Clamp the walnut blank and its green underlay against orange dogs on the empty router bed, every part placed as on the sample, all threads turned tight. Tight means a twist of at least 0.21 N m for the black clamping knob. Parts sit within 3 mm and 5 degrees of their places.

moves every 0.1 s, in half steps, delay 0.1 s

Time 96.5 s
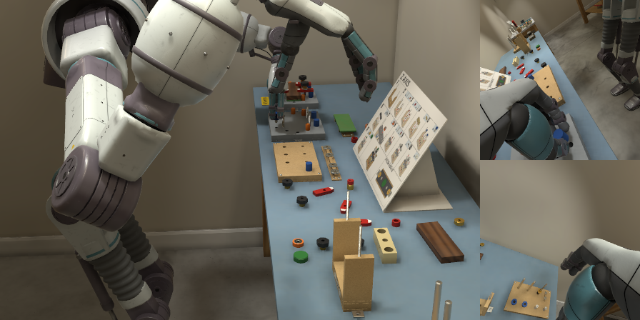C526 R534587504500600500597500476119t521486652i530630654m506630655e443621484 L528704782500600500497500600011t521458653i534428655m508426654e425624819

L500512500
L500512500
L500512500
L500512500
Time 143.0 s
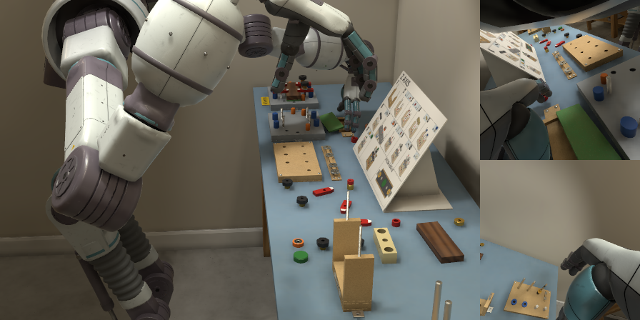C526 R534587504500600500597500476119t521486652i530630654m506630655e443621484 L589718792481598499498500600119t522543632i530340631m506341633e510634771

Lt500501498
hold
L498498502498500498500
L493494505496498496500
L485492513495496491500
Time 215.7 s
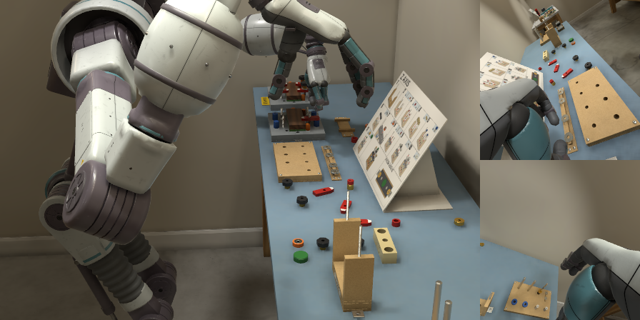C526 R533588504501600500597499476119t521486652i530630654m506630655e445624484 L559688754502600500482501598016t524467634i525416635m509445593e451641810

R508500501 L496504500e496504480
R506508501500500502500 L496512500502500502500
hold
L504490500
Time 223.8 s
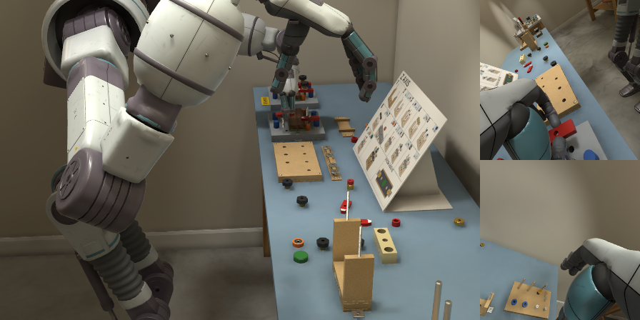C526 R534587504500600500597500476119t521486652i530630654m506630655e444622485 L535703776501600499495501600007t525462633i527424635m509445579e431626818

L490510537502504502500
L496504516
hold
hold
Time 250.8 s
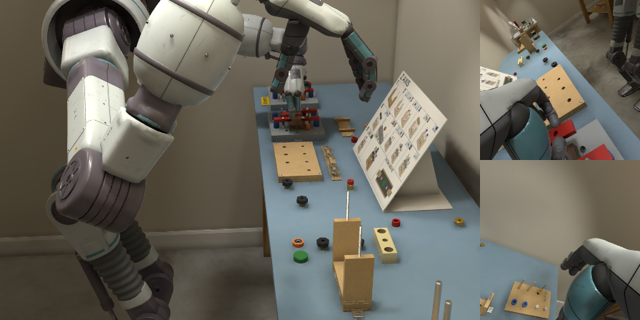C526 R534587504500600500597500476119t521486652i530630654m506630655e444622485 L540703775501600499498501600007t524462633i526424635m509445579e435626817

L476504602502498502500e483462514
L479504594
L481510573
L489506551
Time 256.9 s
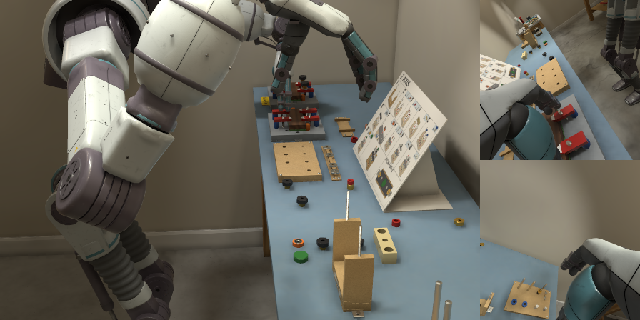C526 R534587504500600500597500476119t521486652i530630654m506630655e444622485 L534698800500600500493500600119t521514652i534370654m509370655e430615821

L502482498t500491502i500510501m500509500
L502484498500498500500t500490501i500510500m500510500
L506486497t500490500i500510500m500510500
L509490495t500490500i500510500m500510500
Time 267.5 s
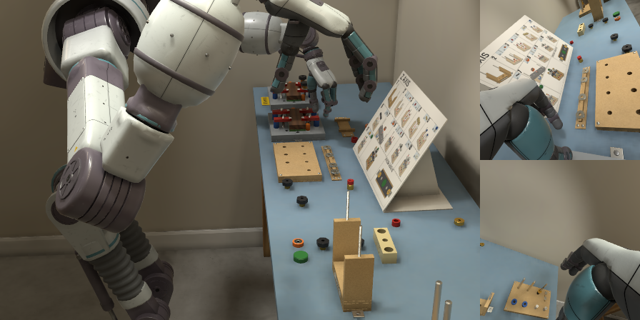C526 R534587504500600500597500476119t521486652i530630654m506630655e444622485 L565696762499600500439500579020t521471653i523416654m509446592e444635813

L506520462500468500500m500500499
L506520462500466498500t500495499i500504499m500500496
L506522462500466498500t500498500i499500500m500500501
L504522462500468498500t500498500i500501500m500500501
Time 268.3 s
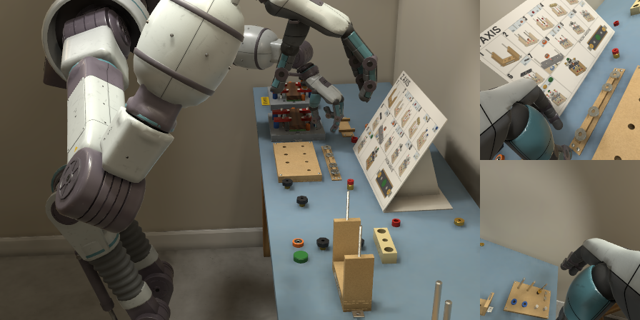C526 R534587504500600500597500476119t521486652i530630654m506630655e444622485 L567705747499600499410500545016t521467653i523417655m509446592e444642810

L504518476500480498500
L502520482502486498500
L501516486502488500500
L503512488500490500500t500499500
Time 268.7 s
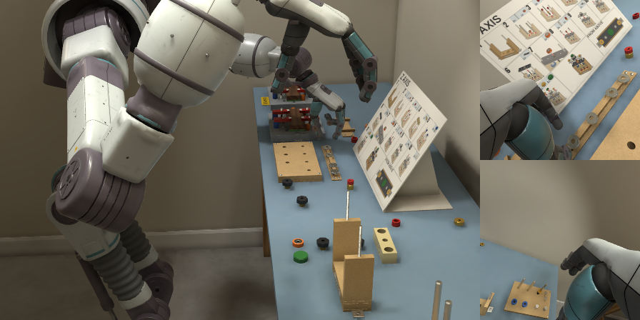C526 R534587504500600500597500476119t521486652i530630654m506630655e444622485 L568708743500600500406500534017t521468653i523416655m509446593e444647807

hold
hold
hold
L498512500
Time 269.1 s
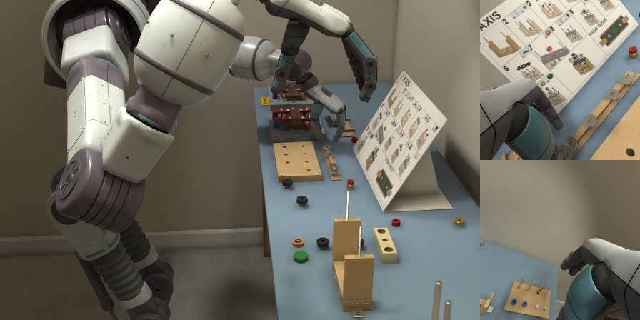C526 R534587504500600500597500476119t521486652i530630654m506630655e444622485 L569709742500600500405500531017t521468653i523416655m509446593e444648806

L496524498
L498532498
L500528500
L500522500
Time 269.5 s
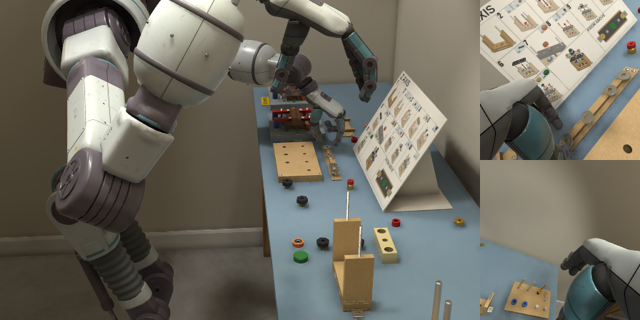C526 R534587504500600500597500476119t521486652i530630654m506630655e444622485 L568715742500600500405500531017t521467653i523416655m509446593e444651805

L500514500
L500506500
hold
hold
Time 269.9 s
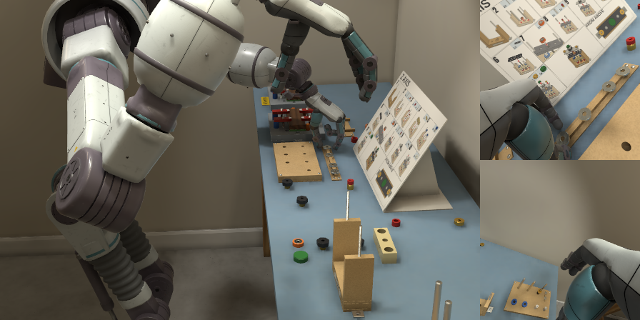C526 R534587504500600500597500476119t521486652i530630654m506630655e444622485 L568716742500600500405500531017t521467653i523416655m509446593e443651804

hold
L500504500
L500508500
L500510500
L500508500
L500508500
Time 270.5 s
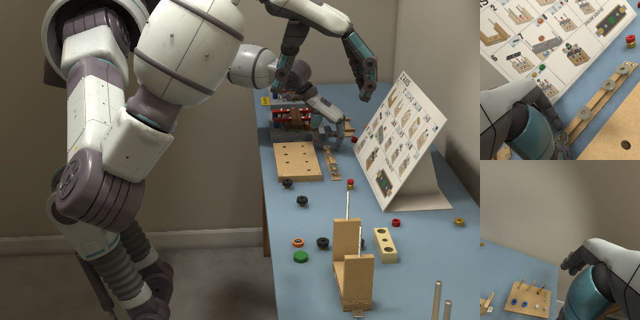C526 R534587504500600500597500476119t521486652i530630654m506630655e444622485 L568718742500600500405500531017t521467653i523416655m509446593e443652804

L500508500
L500500500
hold
L500500500
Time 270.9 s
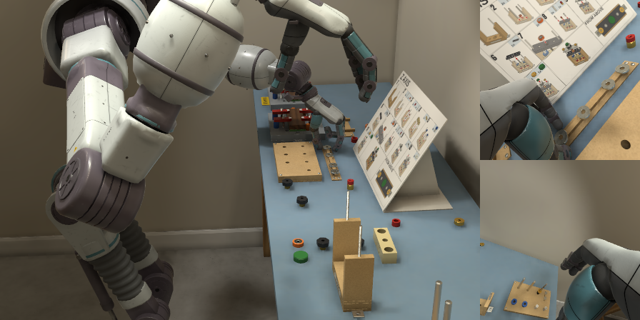C526 R534587504500600500597500476119t521486652i530630654m506630655e444622485 L568718742500600500405500531016t521467653i523416654m509446593e443652804

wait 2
Li499500501
Lt500497500i500501500
L500498500t500495500i500505500
L498498500i501506500
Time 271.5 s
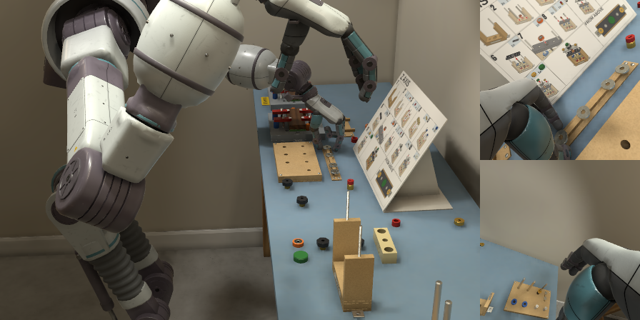C526 R534587504500600500597500476119t521486652i530630654m506630655e444622485 L568718742500600500405500531013t522465653i523418655m509446593e443652804

Lt500496500
L500498500t500500499i500501500
Lt500496499i500504499m500500499
Lt501493498i501507498m500501496
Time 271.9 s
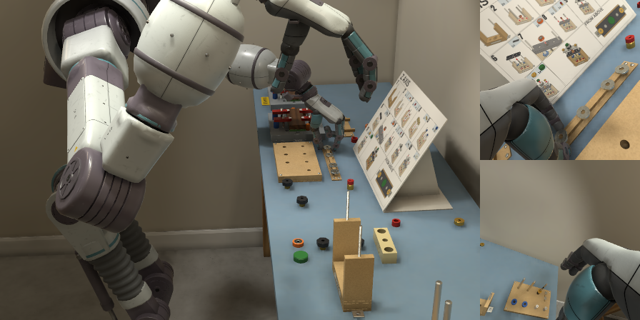C526 R534587504500600500597500476119t521486652i530630654m506630655e444622485 L568718742500600500405500531010t521464653i523421655m509446592e443652804

hold
Li501507498m500500496
Lm500500496
Lm500500496
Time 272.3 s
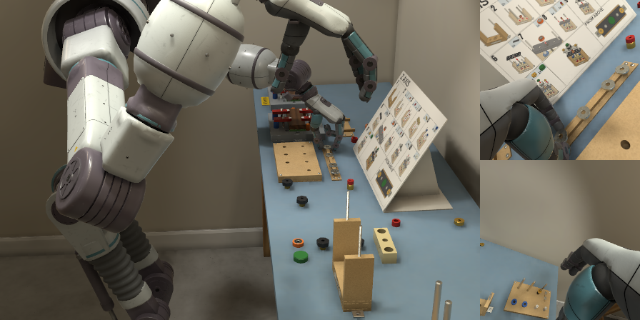C526 R534587504500600500597500476119t521486652i530630654m506630655e444622485 L568718742500600500405500531009t522463653i524422655m509446587e443652804

Lt501493499m500500496
hold
Lm500500496
hold
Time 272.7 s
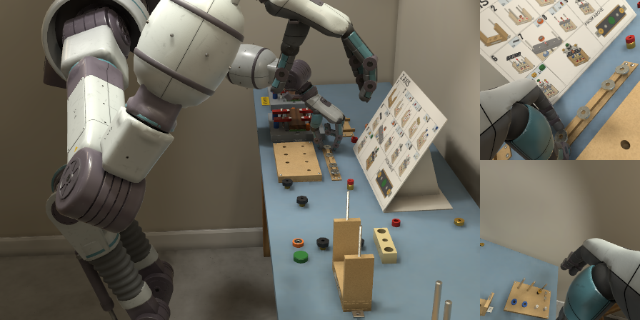C526 R534587504500600500597500476119t521486652i530630654m506630655e444622485 L568718742500600500405500531009t521463653i523422655m509446583e443652804

L500494500
L500480504500502500500m500499498
L497464514500508500500
L491456531500522500500
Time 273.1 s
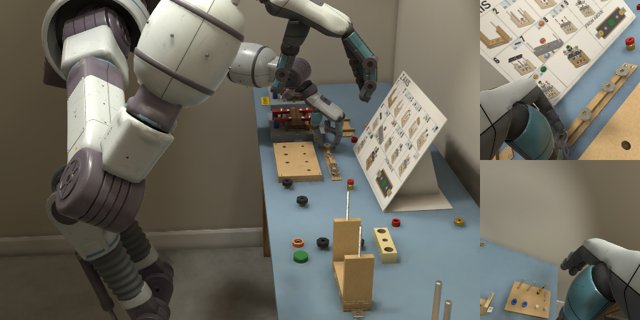C526 R534587504500600500597500476119t521486652i530630654m506630655e444622485 L568714743500600500406500534009t521463653i523422655m509445579e443649806

L487456549500536500500
L483458569500548502500
L480462580498556502500
L478466584498560502500
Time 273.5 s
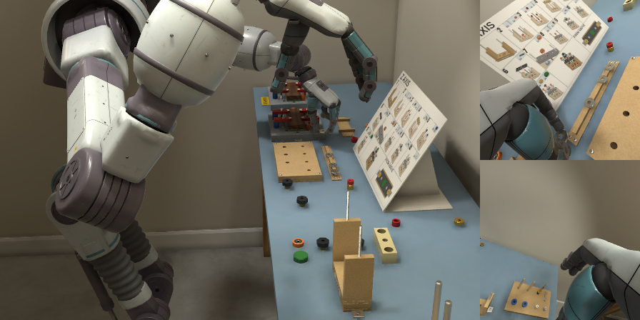C526 R534587504500600500597500476119t521486652i530630654m506630655e444622485 L564705755500600501421499561009t522463653i523422655m509445579e441635813

L478472584498562502500
L480474582498562502500
L481478576498556502500
L484490565498548502500
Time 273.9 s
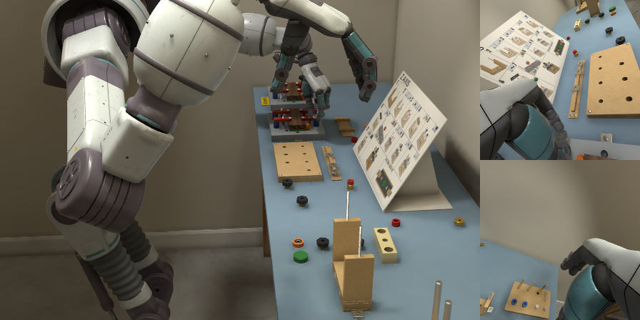C526 R534587504500600500597500476119t521486652i530630654m506630655e444622485 L560700772501600500453500588009t522463653i523422655m509445579e442630815

L487500553498540502500
L488512541500532504500
L491516531500524502500
L494512518
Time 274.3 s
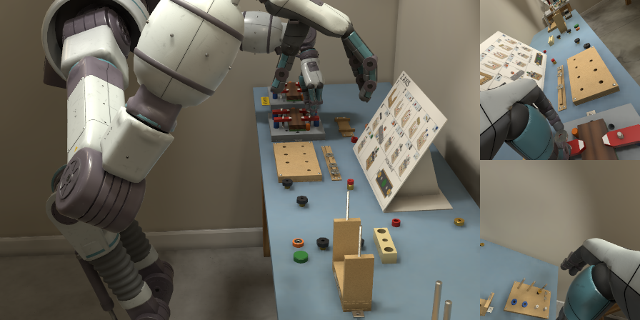C526 R534587504500600500597500476119t521486652i530630654m506630655e444622485 L558701781501600499475501597009t522463653i523422655m509445579e445632813

L497504506502504502500
hold
hold
L500502500
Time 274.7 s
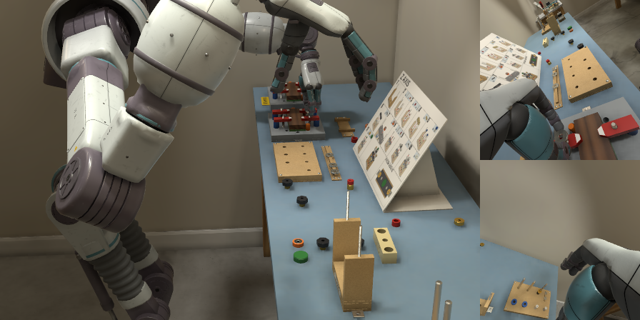C526 R534587504500600500597500476119t521486652i530630654m506630655e444622485 L557701782500600500476500597009t522463653i523422655m509445579e446633813

L502504500
L502506502
L500508502
L500510500
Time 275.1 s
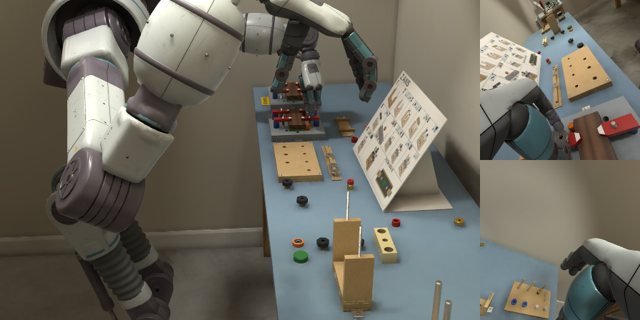C526 R534587504500600500597500476119t521486652i530630654m506630655e444622485 L557703782500600500476500597009t522463653i523422655m509445579e446633813

L500512500
L500512500
L500512500
L500510500
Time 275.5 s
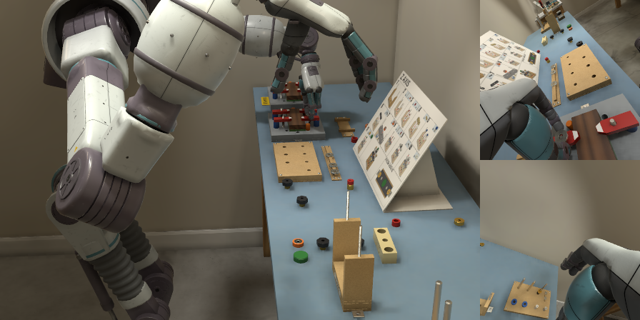C526 R534587504500600500597500476119t521486652i530630654m506630655e444622485 L557705782500600500476500597009t522463653i523422655m509445579e446634812

L500508500
hold
L500502500
hold
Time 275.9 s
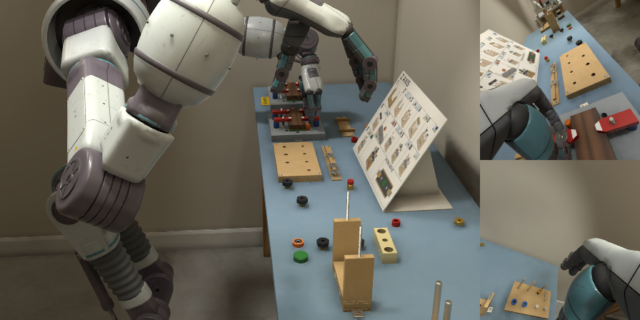C526 R534587504500600500597500476119t521486652i530630654m506630655e444622485 L558706782500600500476500597009t522463653i523422655m509445579e446635812

hold
Li500505499m500499499
Lt500497499i500502499
Lt500501500i501500500m500501500
Li500500499m500501501
Lt500501500i500499500
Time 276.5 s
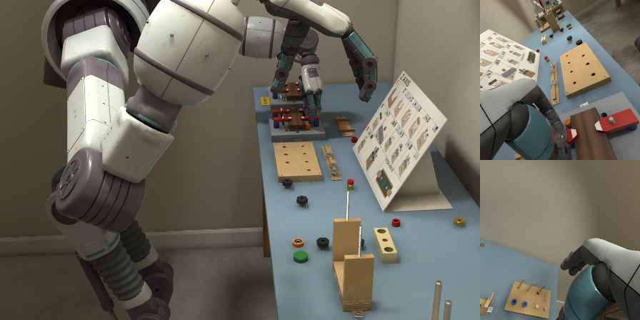C526 R534587504500600500597500476119t521486652i530630654m506630655e444622485 L558706782500600500476500597011t521464653i524421655m509445579e446635812

Lt500501500
Lt500502500i499498500
Lt500503500i499497500
Lm500500503
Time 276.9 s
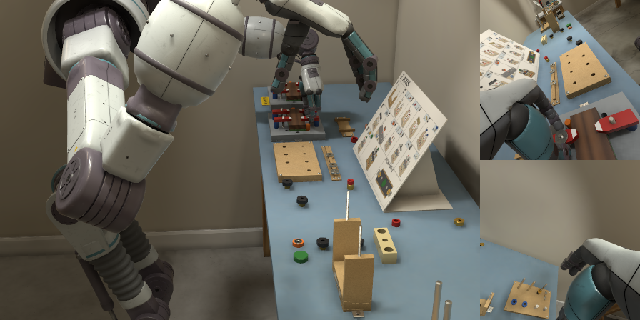C526 R534587504500600500597500476119t521486652i530630654m506630655e444622485 L557706782500600500476500597013t521466653i523419655m509445579e446635812

Lm500500507
Lm500500507
Lm500500503
L500498500m500500503
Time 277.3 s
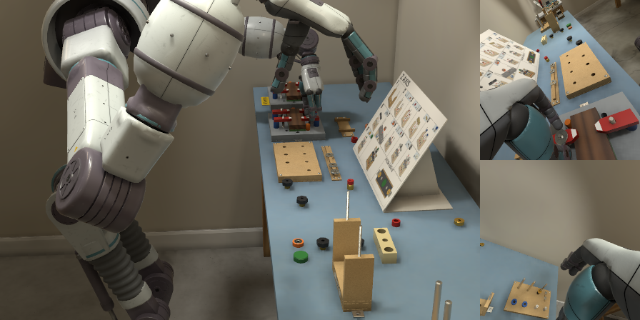C526 R534587504500600500597500476119t521486652i530630654m506630655e444622485 L557706782500600500476500597016t521467653i523416655m509446586e446635812

L500488500m500500503
L500472498
L501464488500494500500m500500503
L504466474500486500500m500500503
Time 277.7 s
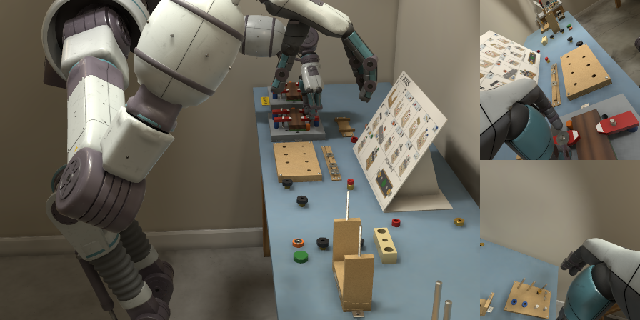C526 R534587504500600500597500476119t521486652i530630654m506630655e444622485 L558702782500600500476500597016t521467653i523416655m509446589e446633813

L511476449500474500500
L515482427500462500500m500500502
L519492409500452500500
L520498401500448498500
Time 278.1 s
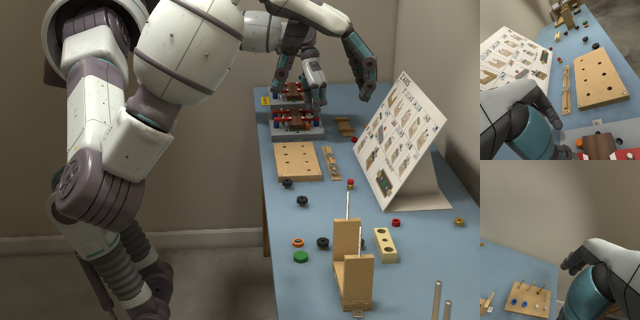C526 R534587504500600500597500476119t521486652i530630654m506630655e444622485 L560698770499600500456499590016t521467653i523416655m509446592e443631814

L520506397500446498500
L520512397500446498500
L520520397500446498500
L522526398500448498500
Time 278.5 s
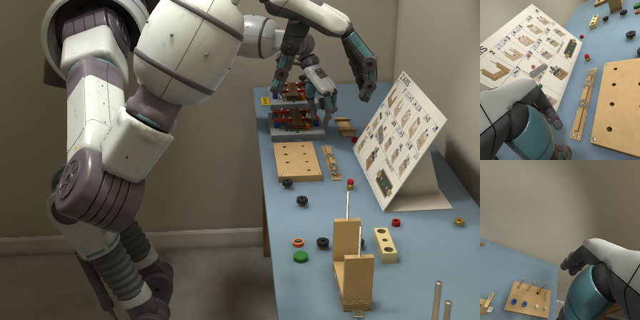C526 R534587504500600500597500476119t521486652i530630654m506630655e444622485 L564699750499600501426499567016t521467653i523416655m509446592e445636812

L519532403500452498500
L518534413500456496500
L512532435500464496500
L508528455500476498500
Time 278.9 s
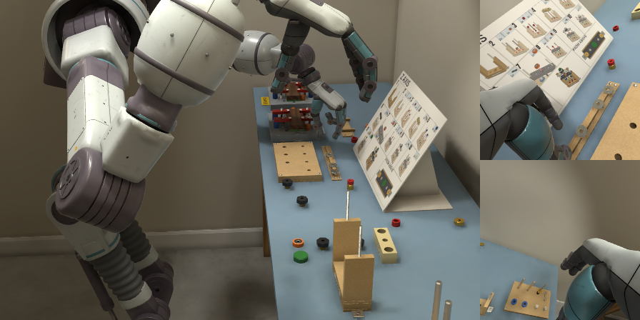C526 R534587504500600500597500476119t521486652i530630654m506630655e444622485 L568705731499600500408499539016t521467653i523416655m509446592e449650803

L504518476500486498500
hold
L500502498
hold
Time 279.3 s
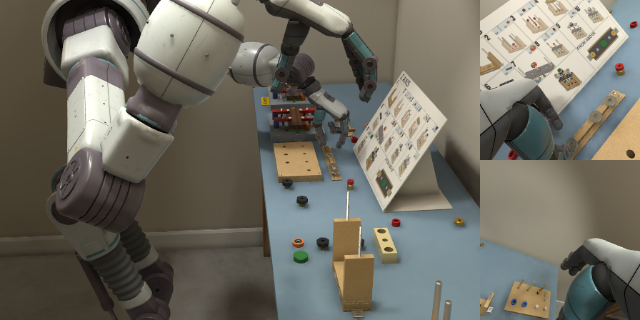C526 R534587504500600500597500476119t521486652i530630654m506630655e444622485 L569708727500600499405500531016t521467653i523416655m509446592e450654801

hold
hold
L498514500
L496526500
L496534500
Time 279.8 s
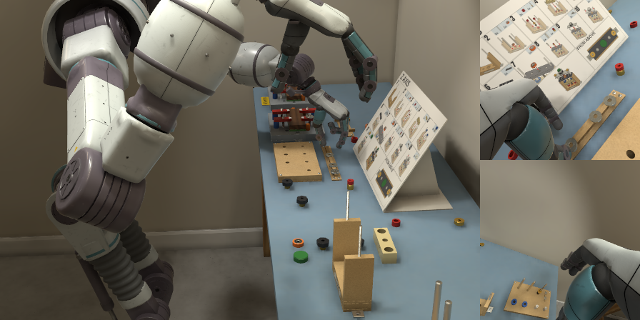C526 R534587504500600500597500476119t521486652i530630654m506630655e444622485 L569710727500600500405500531016t521467653i523416655m509446592e449655800

L500528500
L500522500
L500516500
L500508500
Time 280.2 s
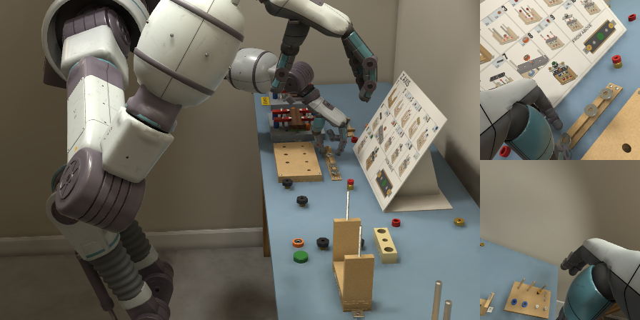C526 R534587504500600500597500476119t521486652i530630654m506630655e444622485 L568716727500600500405500531016t521467653i523416655m509446592e449657799

hold
L500500500
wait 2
L500504500
L500506500
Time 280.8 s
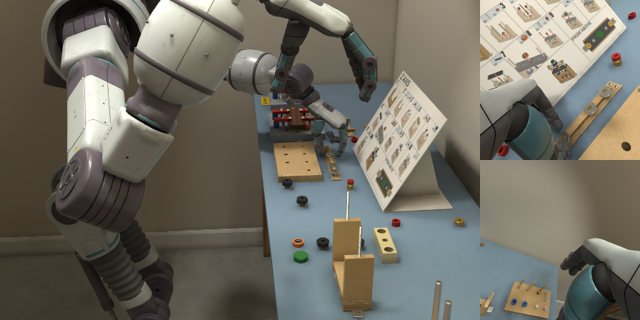C526 R534587504500600500597500476119t521486652i530630654m506630655e444622485 L569716727500600500405500531016t521467653i523416655m509446592e448657799

L500510500
L500510500
L500510500
L500508500
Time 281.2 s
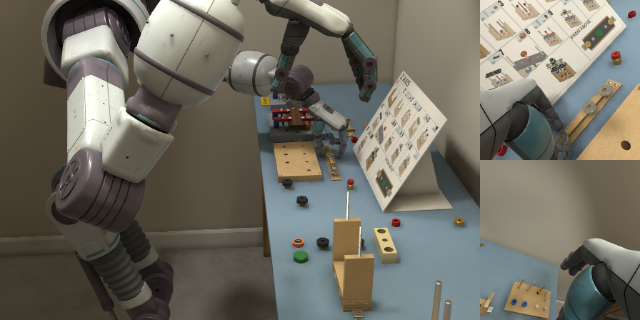C526 R534587504500600500597500476119t521486652i530630654m506630655e444622485 L569718727500600499405500531016t521467653i523417655m509446592e448658798

L500500500
Li500499500
hold
hold
